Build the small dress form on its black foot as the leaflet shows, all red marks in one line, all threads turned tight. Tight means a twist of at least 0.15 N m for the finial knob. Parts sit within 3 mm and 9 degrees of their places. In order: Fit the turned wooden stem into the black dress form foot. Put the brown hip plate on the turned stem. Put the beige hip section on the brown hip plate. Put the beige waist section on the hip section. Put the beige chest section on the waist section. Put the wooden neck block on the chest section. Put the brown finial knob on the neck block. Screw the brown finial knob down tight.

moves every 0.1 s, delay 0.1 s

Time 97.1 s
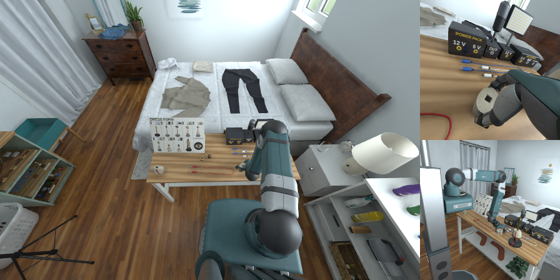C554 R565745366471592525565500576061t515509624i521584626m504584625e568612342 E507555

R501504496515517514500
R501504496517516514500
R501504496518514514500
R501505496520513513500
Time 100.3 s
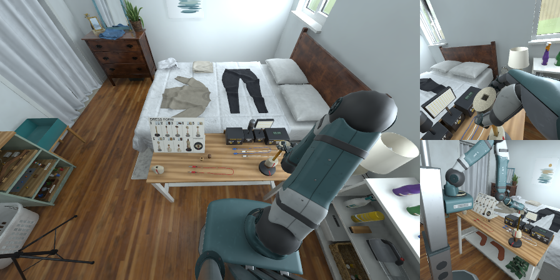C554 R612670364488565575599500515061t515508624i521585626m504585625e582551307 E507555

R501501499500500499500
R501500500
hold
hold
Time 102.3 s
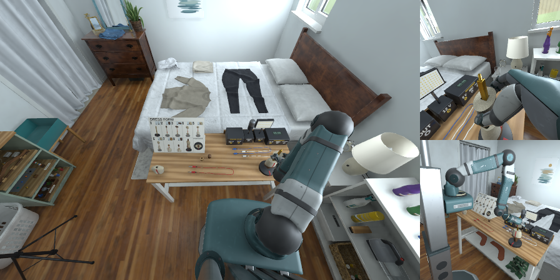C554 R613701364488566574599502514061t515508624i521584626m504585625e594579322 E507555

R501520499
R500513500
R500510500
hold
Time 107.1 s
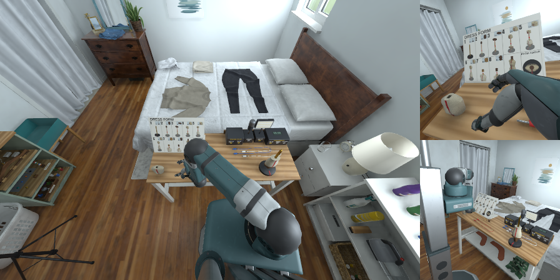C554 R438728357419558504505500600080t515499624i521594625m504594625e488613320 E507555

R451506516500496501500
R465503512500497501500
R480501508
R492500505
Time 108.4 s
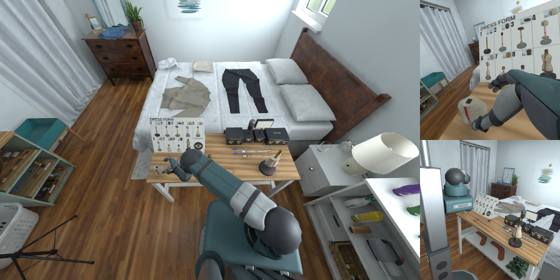C554 R416734362418557498498500600079t515500624i521593625m504594625e484625314 E507555

R476517499500497500500
R481514499
R490507499500499500500
R497502500
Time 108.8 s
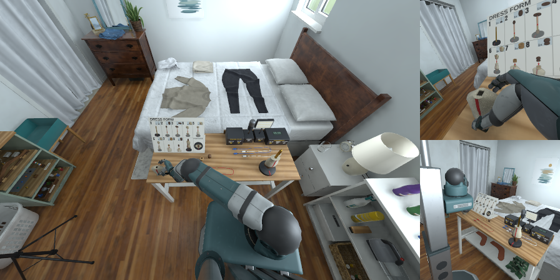C554 R407740362418557495495500600078t515500624i521593625m504594625e484634311 E507555

hold
hold
Rt500506500i500493500m500494500
Rt500512500i500487500m500488500
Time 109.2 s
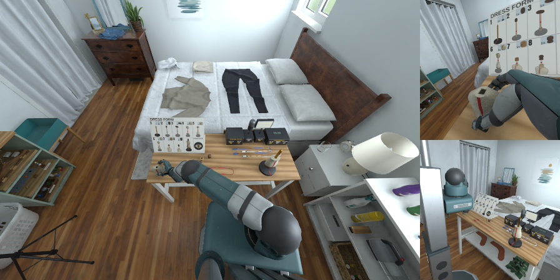C554 R406741362418557495494500600076t515501624i521592625m504592625e484635311 E507555

Ri500487500m500488500
Rt500511500i500487500m500488500
Rt500510500i500490500m500489500
Rt500510500i500495500m500495500
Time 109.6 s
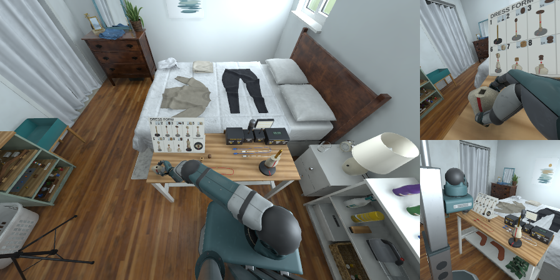C554 R406741362418557495494500600047t515514625i521575625m504577626e484635311 E507555

Rt500499500i499500500m500499500
Rt500502499i500498499m500499499
R500500500501499499500t500504499i500496499m500497499
R499499500501497492500t500507499i500495499m500496499
R498498501502493484500i500496500
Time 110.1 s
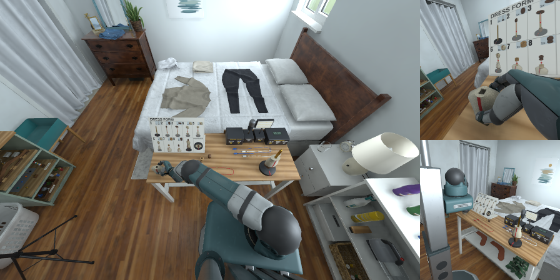C554 R406741362418558495494500600047t515514624i521574625m504577625e484635311 E507555

R497498501503490479500
R497498500504488478500
R497498500505486478500
R496499500506484479500
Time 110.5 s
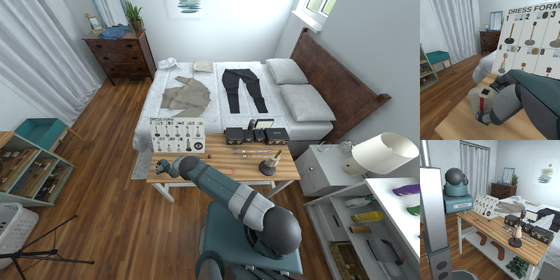C554 R406741362441580487478499598046t516514624i522574625m504576625e482625312 E507555

R496499500506483480500
R496500499507482482500
R496500499508481483500
R497501498509480485500
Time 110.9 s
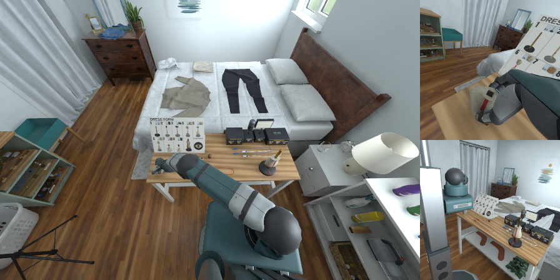C554 R405740362466593485457499590045t516514624i522574625m504575625e481624311 E507555

R497502498510479486500
R497502497510479487500t498506500i499495500
R498502497511479489500
R499503497512478490500
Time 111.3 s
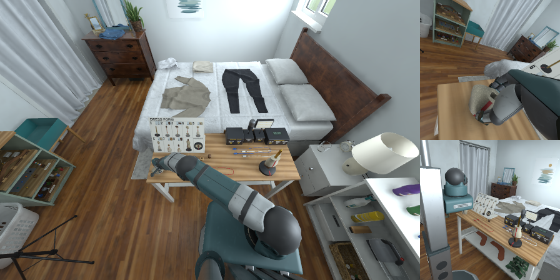C554 R405740362493600493429500571045t516515624i521575625m504575625e480625310 E507555

R499503497512478490500
R499504496513479491500
R500505496514479493500
R500505496515479494500
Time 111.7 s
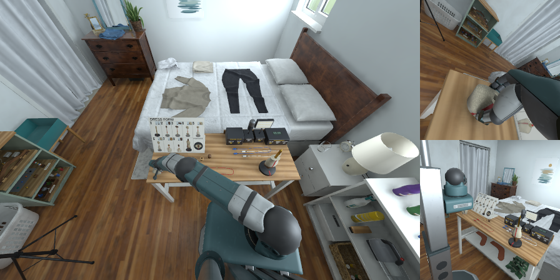C554 R405740362505599512411499545045t516515625i520575626m504575625e479625309 E507555

R501505496516479494500
R502505496516480495500
R502506496518481497500
R502506496519481498500t498506499i501494499m501499500
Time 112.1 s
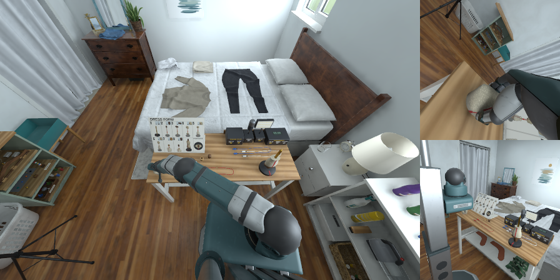C554 R405740361506594533402499520046t515514625i520575626m504575625e478624308 E507555

R503507496520482499500
R503507496520484500500
R503506496518487501500
R503506497514491501500
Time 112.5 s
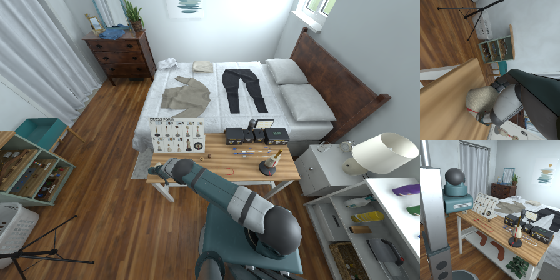C554 R405741361496581559400499494046t514514624i520575625m504575625e478624306 E507555

R502505499508495500500
hold
hold
hold
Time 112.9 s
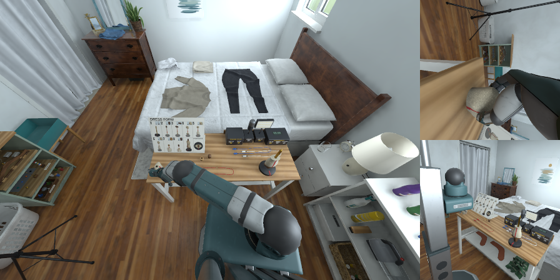C554 R405741361489572569401500485046t513514624i520576625m504575625e477626306 E507555

Rt501507500
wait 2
R502505499505498501500
R502506499509496502500
R502505499506497501500t502507499m499499500
R502503499502499500500
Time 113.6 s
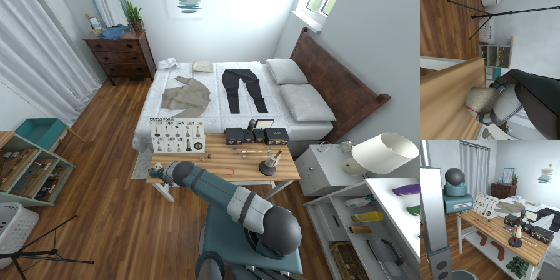C554 R405741361486566574402500481046t513514624i520576625m504575625e477628306 E507555

R501498499
R502491500497502500500
R508474503491506499500
R518459507486510498500
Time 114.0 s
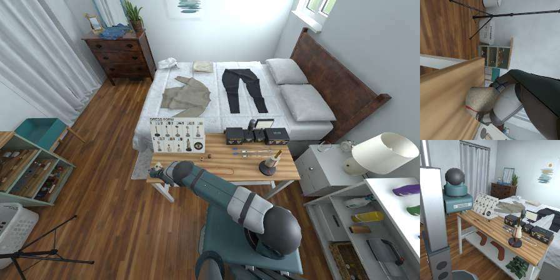C554 R406740360486567573402500481046t515514624i521576625m504574625e477625305 E507555

R535458511489511499500
R550464514495510500500
R558467515499509500500
R560468514500509500500
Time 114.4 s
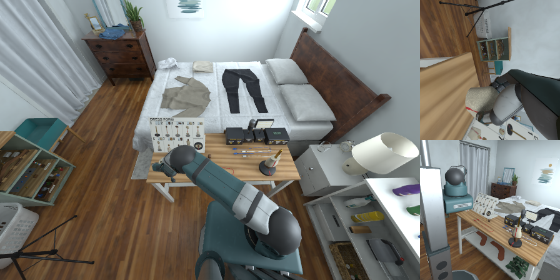C554 R422723364498577564400500497046t515514624i522576626m504574625e482598312 E507555

R561469513500509500500
R562470513500509500500
R562470511500510500500
R563471509500510500500
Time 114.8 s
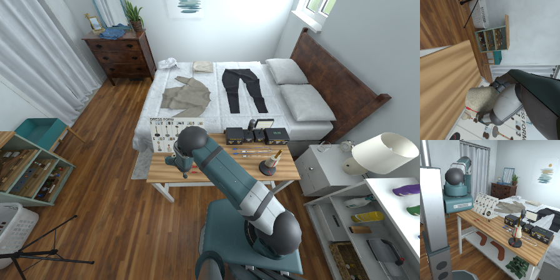C554 R444711368505577564400500508046t515514624i522576626m503574625e490585316 E507555

R564472507500510500500
R565473504500511500500
R566474502500511500500
R566476500500512500500
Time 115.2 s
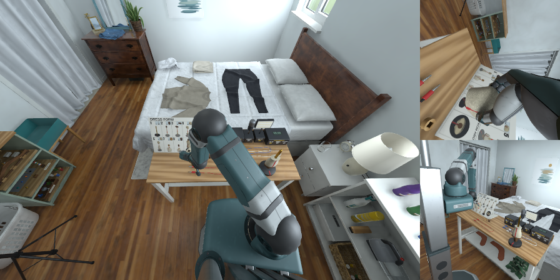C554 R471700369514577562403500523046t515514624i522576626m503574625e503570318 E507555

R566477499500512500500
R567477499500513499500
R567476500500514500500
R567476501501515500500
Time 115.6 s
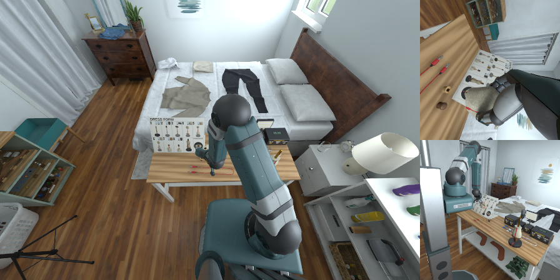C554 R501689367526577558409500541046t515514624i522576626m503574625e521557318 E507555

R567477502501516500500
R567477502500516500500
R567476502500517499500
R567476502501517499500
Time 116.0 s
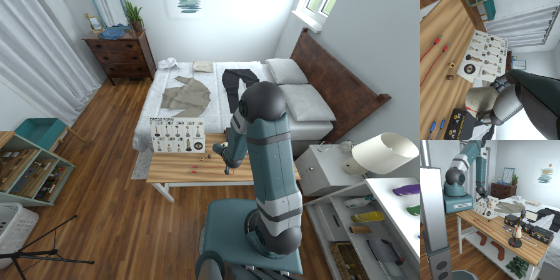C554 R528679367538577551420500561046t515514624i522576626m503574625e537547313 E507555

R568478503501518500500
R569481502500518500500
R569483502500518499500t502507500
R570485501500518499500
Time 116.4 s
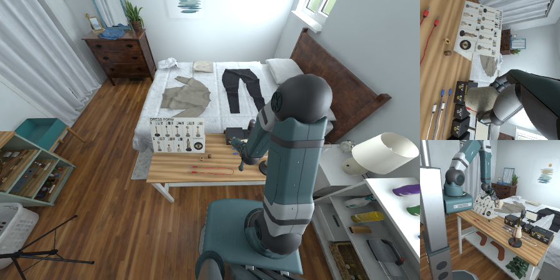C554 R555671366550577540438500578046t515514624i522576626m503574625e550541305 E507555

R571488500500518499500
R572490500501518500500
R572493500501518500500
R571495499501517499500
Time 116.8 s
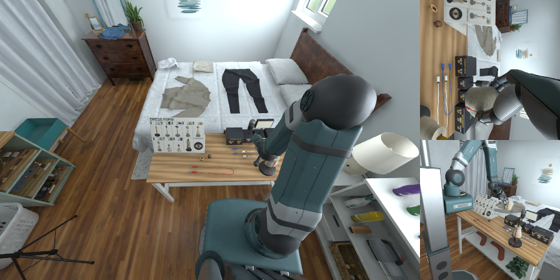C554 R584666366558577526460500592046t516514625i522576626m504574625e561539301 E507555

R564497497500514499500
R553498497500512499500
R536499498500508500500
R520500499
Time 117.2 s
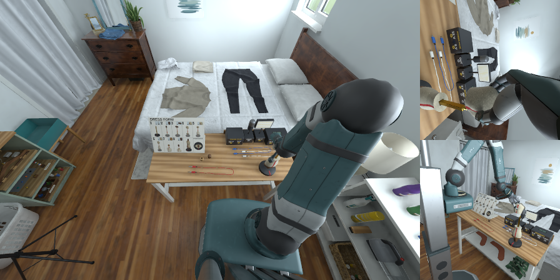C554 R607665364562577514477500597046t516514625i522576626m504574625e569541300 E507555

R509499499501502499500t499507499m501499499
R504499499
hold
hold
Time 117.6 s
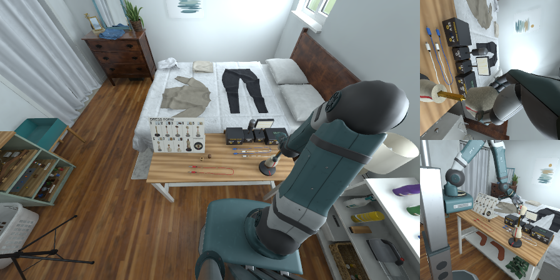C554 R611665364563577513480500598046t515514624i522576626m504574625e570541300 E507555

R501500500
hold
hold
hold
R500507501
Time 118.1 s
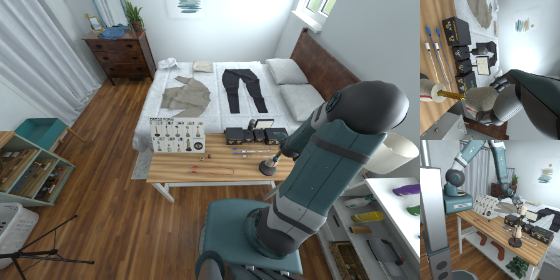C554 R611665364563577513480500598046t515514624i522576626m504574625e570541300 E507555

R501513501
R501516501t501507499
R500514500
R500511500
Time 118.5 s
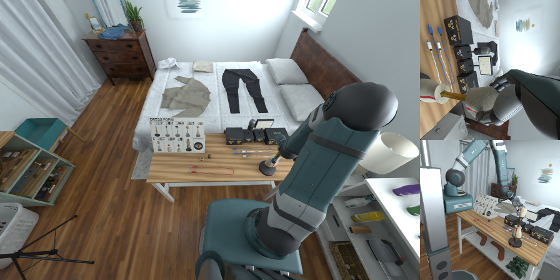C554 R611671364563577513480500598046t515514624i522576626m504574625e572544304 E507555

R500509500
R500510500
R500512500
R500519500
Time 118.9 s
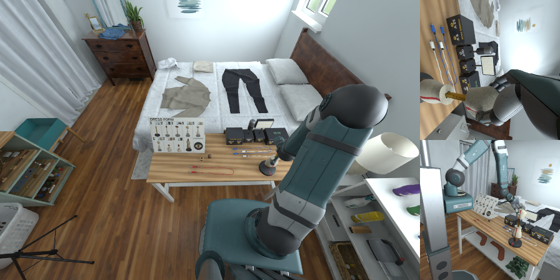C554 R611675364563577513480500598046t515514624i522576626m504574625e574547307 E507555

R500528500
R500534500
R500535500
R500529500
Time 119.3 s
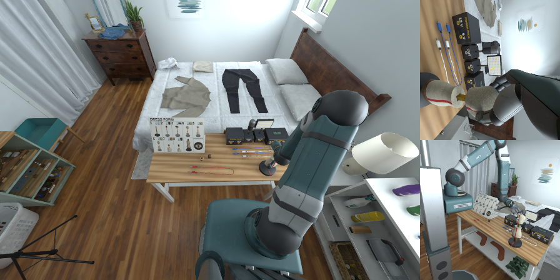C554 R611687364563577513480500598046t516514624i522576626m504574625e579556315 E507555

R500520500
R500513500
R500509500
R500505500
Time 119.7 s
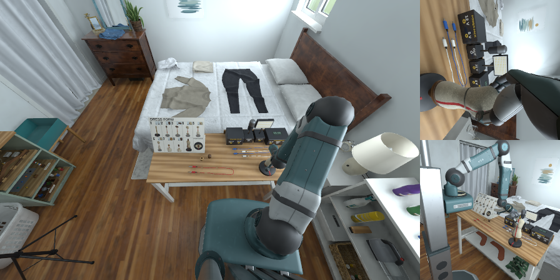C554 R611696364563577513480500598046t516514624i522576626m504574625e582565321 E507555

hold
hold
R500501500t500503500i500497499
Rt501500500i501500500
Rt500498500i500502500m500502500
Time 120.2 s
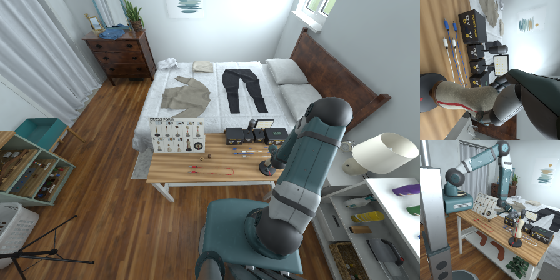C554 R611696364563576513480500598046t516514624i522576625m504574625e582566321 E507555

Rt500496500i500504500m500505500
Rt500490500i499512500m500513500
Rt500487500i499516500m500516501
Rt500492500i499511500
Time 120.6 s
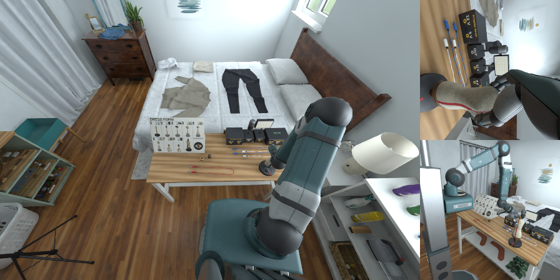C554 R611696364563577513480500598061t516507624i522584626m504582625e582566321 E507555

Ri500505500
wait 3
Rt500501500
hold
hold
R497496499
R492489498500499500500
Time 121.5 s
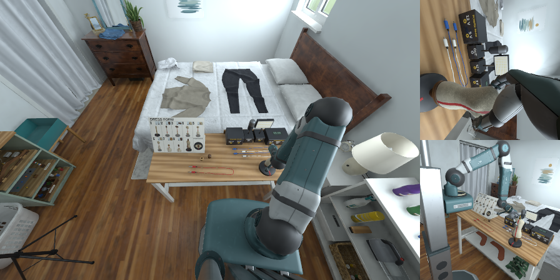C554 R611696364563577513480500598075t515502624i521592626m504592626e582566321 E507555

R483480497500497500500
R474471495500495500500
R462475498500493502500
R449491505500491504500
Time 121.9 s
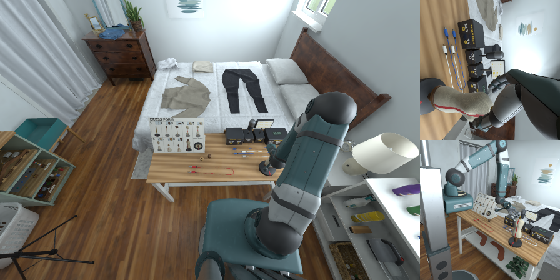C554 R602687363562577517475499597075t515502624i521592626m504592626e574556317 E507555

R442508512499491507500
R439518516499492509500
R439523516500495512500
R438524515501498516500
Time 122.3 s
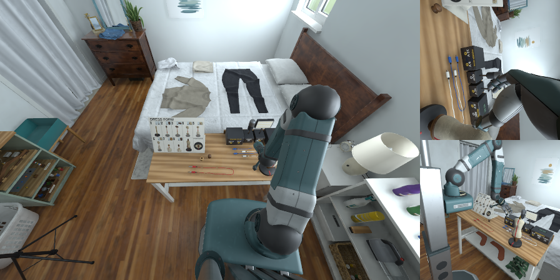C554 R578691368551583523463497593075t515502624i521592626m504592626e562559324 E507555

R441523513502503520500
R446521510502509524500
R447520506501510525500
R445520504500507522500
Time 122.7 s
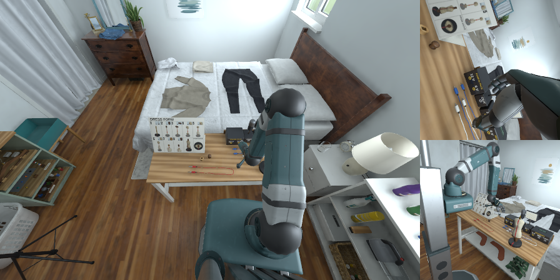C554 R557699373530593523471486595075t515502624i521592626m504592626e553565330 E507555

R444521503498499513500
R446520503497487500500
R448519502497478490500
R448519503498474486500
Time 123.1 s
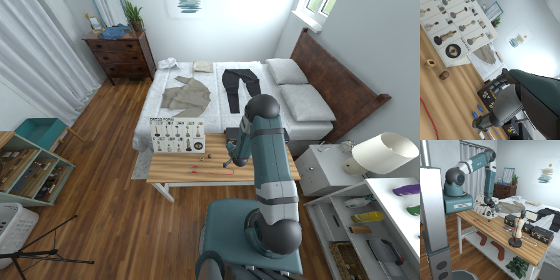C554 R534708375512597521472483594075t515502624i521592626m504592626e540573334 E507555

R445521505498475487500
R440523506497478491500
R437523507497483495500
R436523508496487499500
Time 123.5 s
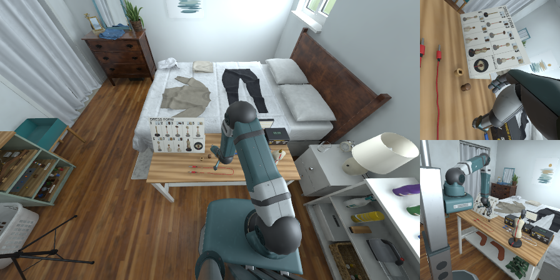C554 R512717377522595523438495578075t515502624i521592626m504592626e524580334 E507555

R441522507496491501500
R450518506497494502500
R464513504498497502500
R479507502
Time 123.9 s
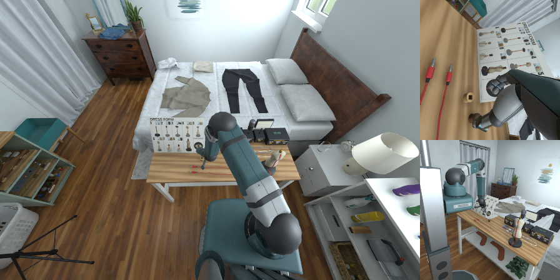C554 R486727381519596521427500568075t515502624i521592626m504592626e510592332 E507555

R490503500499500501500
R496500500
hold
hold
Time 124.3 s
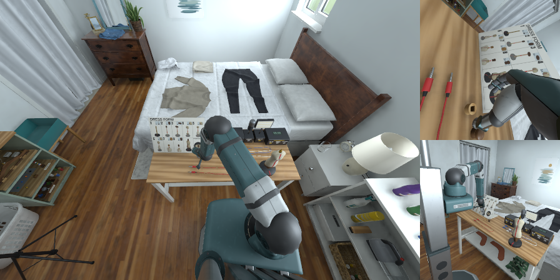C554 R482729382518596519427500568075t515502624i521592626m504592626e509593332 E507555

hold
hold
R502511502500501500500t500513500i500489500m500488500
R504523505499503501500
R506531507499503501500i500490500m500489500
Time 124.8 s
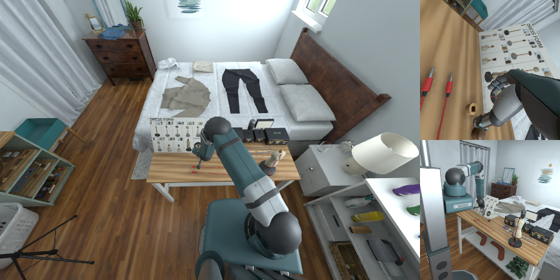C554 R483732382518597519427500569064t515508624i521587626m504586626e509594333 E507555

R506531507500503501500t500504500
R506529505500502500500t499500500i500499500m500499500
R505524504500501500500t500504499i500496499m500498499
R503514502t500501500i500499500
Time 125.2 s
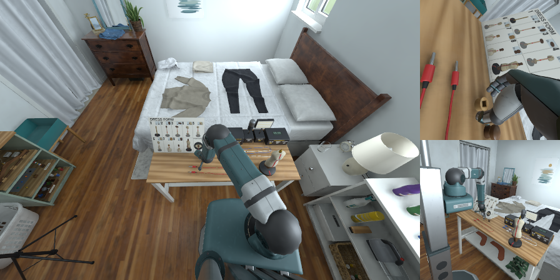C554 R485745385518597517430500571051t515514624i521580626m504579626e510607335 E507555

R501504501t500505500i500496500m500498500
Rt500499500i500500501m500501500
Rt500499500i500499500
R500500500t500505500i500494500m500494500
Rt500511500i500487499m500488500
